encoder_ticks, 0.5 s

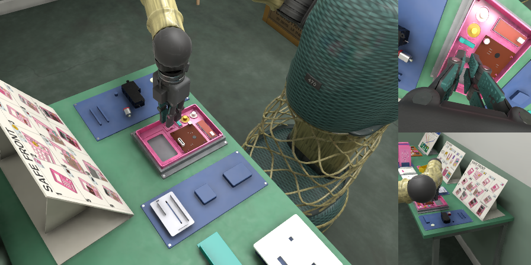R joints 117 43 70 116 -72 -82 -123, 644 -123 70, -1 0 -100, -19 98 0, 10. Torso joints 443. Camera 1017 394 799, -43 -46 -78, -79 60 8
3383,2537,2848,3364,1231,1119,648,10,443

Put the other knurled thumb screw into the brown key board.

3353,2506,2860,3344,1212,1131,522,8,443
